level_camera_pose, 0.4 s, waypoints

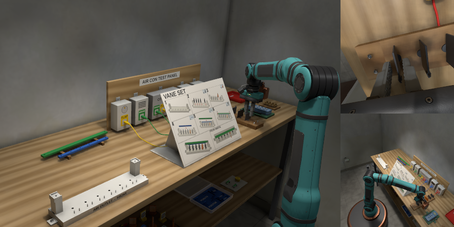R 450 589 1596, 0 100 -1, -72 0 70, 20. Base. Camera 649, 2 36 93, 100 -6 0
R612647649500600499428500570020 B500500500

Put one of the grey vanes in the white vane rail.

R612650649500600499428500570020
